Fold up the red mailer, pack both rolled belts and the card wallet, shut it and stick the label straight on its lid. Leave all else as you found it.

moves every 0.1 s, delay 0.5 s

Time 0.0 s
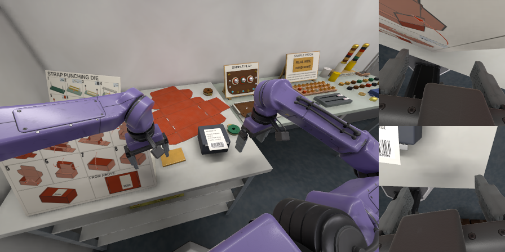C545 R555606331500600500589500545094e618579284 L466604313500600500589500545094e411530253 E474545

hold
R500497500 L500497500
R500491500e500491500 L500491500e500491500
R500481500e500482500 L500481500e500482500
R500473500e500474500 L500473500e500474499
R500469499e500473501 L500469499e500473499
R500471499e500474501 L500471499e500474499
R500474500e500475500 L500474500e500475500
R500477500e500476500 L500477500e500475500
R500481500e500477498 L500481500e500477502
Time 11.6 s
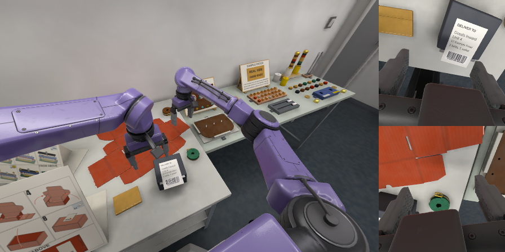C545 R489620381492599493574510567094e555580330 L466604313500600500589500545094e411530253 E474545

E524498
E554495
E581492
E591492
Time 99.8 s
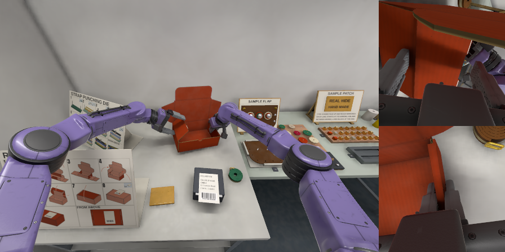C542 R531644398480590538595509529013e578584302 L485622384579557524555418516094e414564296 E498542

L497508500e492521496
L494514499
L496514498
L497513499
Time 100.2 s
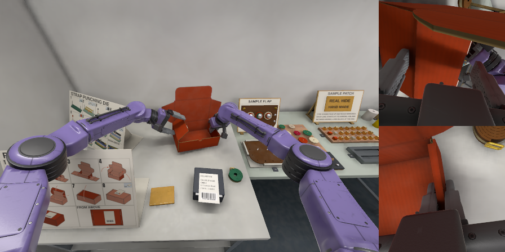C542 R531644398480590538595509529013e578584302 L485622384579557524555418516094e410571296 E498542

R496502500499499498500 L498515500498500504500
R495502501499499496500 L497520501496500509500
R495502501500499495500 L498525502494500514500
R496503501500500495500 L500525502494500516500
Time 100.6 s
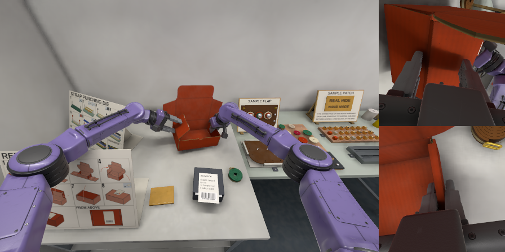C542 R531644398480590538596509528014e576584303 L482624384579557524555418515056e406576295 E498542

R497503501500500496500 L502524502494500518500
R498503501500500497500e495502501 L503522502495500519500
R498503500499500498500 L503520502497499520500
L503517502499497521500
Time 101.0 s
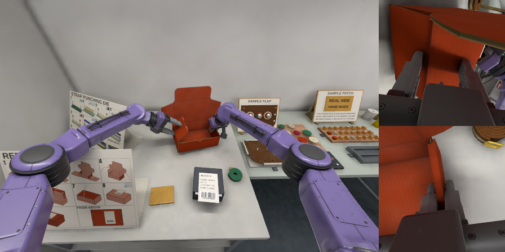C542 R531644398485591539596504528013e577583303 L482630383571567521564425519056e410575296 E498542

L502513502501496522500
L502511501502495523500
L502510502504496523500
L501509502506496523500e530486501
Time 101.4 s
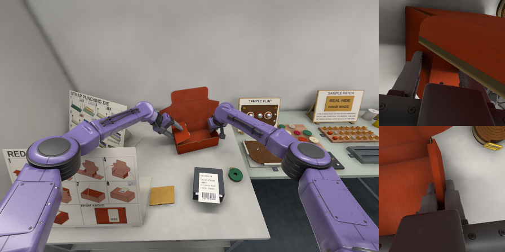C542 R530645398488591541596500529013e576583302 L482637383553583518579444523056e420571299 E498542

L500510503508496523500
L498510503509496522500
L496509502510497520500
L493507502511498518500
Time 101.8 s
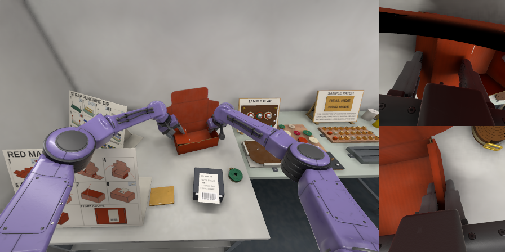C542 R530645398488591541596500528013e576583302 L483640383527593523591467526056e430564300 E498542

L488508500514498516500
L484508500515498513500
L486506499511499509500
hold
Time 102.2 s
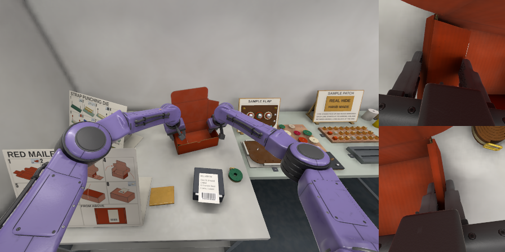C542 R530645398488591540596500528013e576583302 L482643384501594534595489528056e441560299 E498542

L494503500501500502500
L495503501
hold
hold
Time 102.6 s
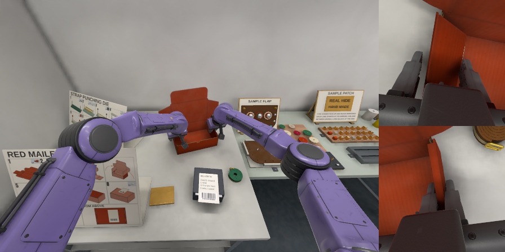C542 R529645398488591540596500528013e576583303 L479645384488586549596497528057e448553297 E498542

R503502501499499499500
hold
hold
L491501500500500508478
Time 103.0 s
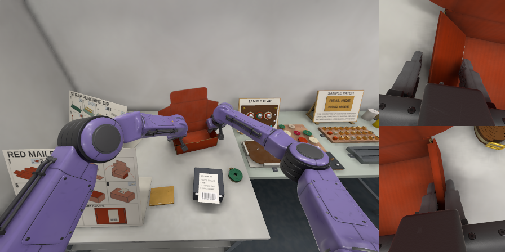C542 R529645397488591540596500528013e576583303 L479645384488586549596497528057e449553296 E498542

L486501500500500514500
L481501499500500519500e514506499
L479501499499500520500
R508502501 L480503498499500515500
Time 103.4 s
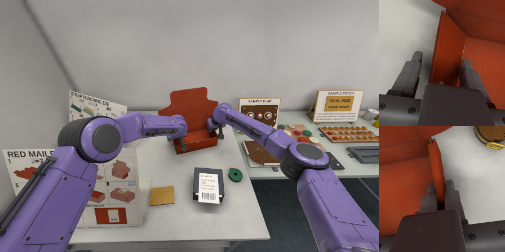C542 R530645397488591540596500528013e576583303 L479645384488586549596497528057e449553296 E498542

L482505499
L484506499499499506506
L485506499499499505500
hold
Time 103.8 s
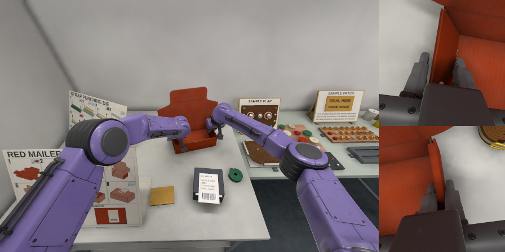C542 R528645397487591540596501528014e575583303 L476645383475583550595513527039e453554296 E498542

hold
hold
hold
hold
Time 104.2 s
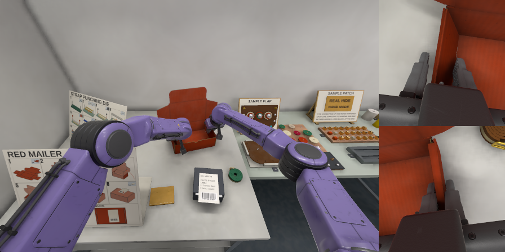C542 R527645397487591540596501528014e575583303 L474646383471581550595517527038e454554296 E498542

hold
hold
hold
L493503501
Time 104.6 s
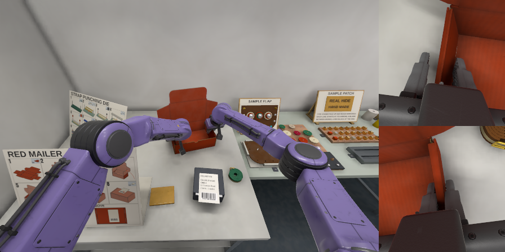C542 R528645397487591540596501528014e575583303 L473646383470581550595518527037e454554296 E498542

hold
hold
hold
hold
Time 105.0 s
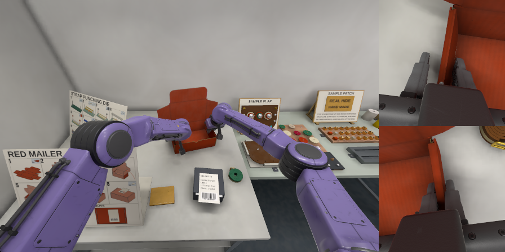C542 R528645397487591540596501528014e575583303 L473646383469581550594519527037e454555296 E498542

hold
hold
hold
hold
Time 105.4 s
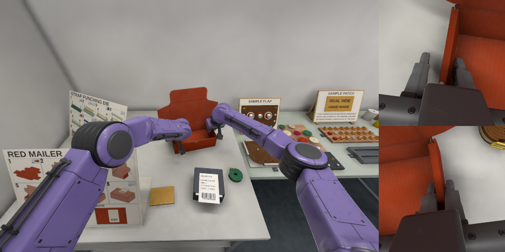C542 R528645397488591540596501528014e575583303 L472647383469581549594519527036e455555296 E498542

hold
hold
hold
hold
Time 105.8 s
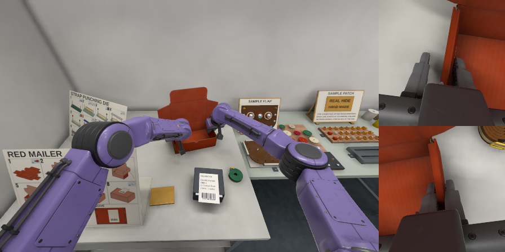C542 R528645397488591540596501528014e575583303 L472647383469581549594520527036e455555296 E498542

hold
hold
hold
hold
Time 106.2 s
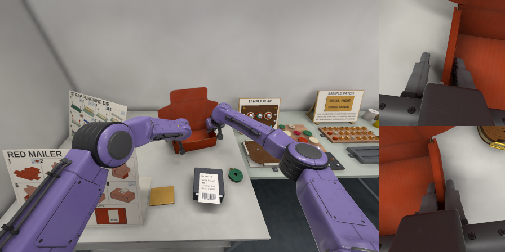C542 R528645397488591540596501528014e575583303 L472647383468581549594520527036e455555296 E498542

hold
L496501501
L496505501
L496509501
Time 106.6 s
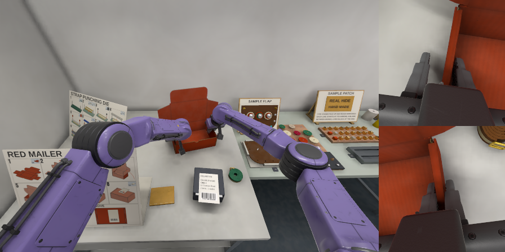C542 R528645397488591540596501528014e576583303 L472647383468581549594520527036e455555296 E498542

L496513501
L496515502
L496517502
L496520503e500518504
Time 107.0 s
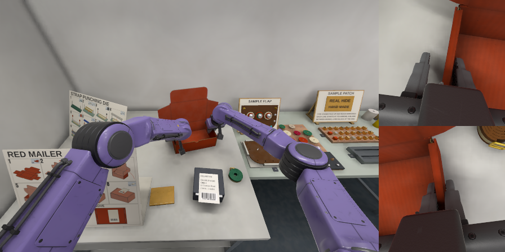C542 R529645397488591540596501528014e575583303 L472647383469581549594520527036e454555296 E498542

L497521503e499518504
L499521503e499519504
L500518504
L501517504500499503510
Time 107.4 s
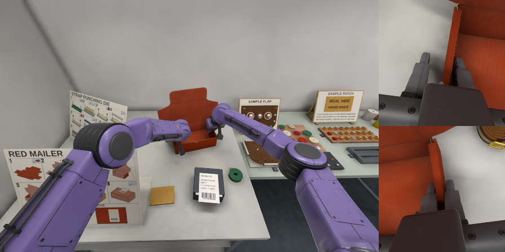C542 R529645398488591540596500527014e575583304 L472649384470581550595518526036e454557297 E498542

hold
L501516504501498503490
hold
hold
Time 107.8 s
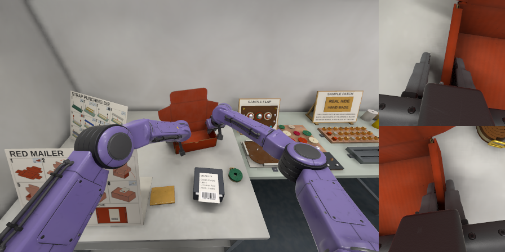C542 R529645398489591540596500527014e575584304 L473650384470582549595519526035e453560299 E498542

hold
hold
hold
L503507504
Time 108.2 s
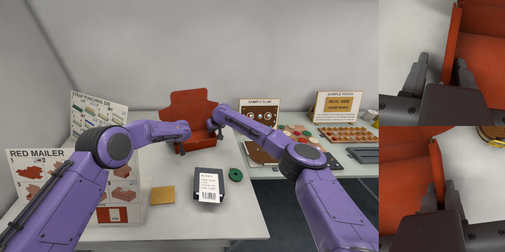C542 R530645398489591540596500527014e576584304 L473650384470582549595519526035e453560299 E498542

L505500504501498502500
L507495504499498496500
L507492502496498489500
L507487500493498483500
R500502500 L505486499492498482500
L503490499495499487500
L502496500498500493500
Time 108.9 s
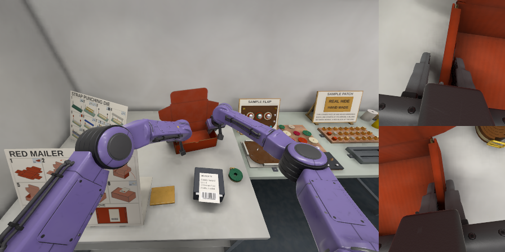C542 R530645397488591540596500528014e576583303 L474649384470582548595520526035e453560298 E498542

hold
hold
hold
R497502499 L498483498
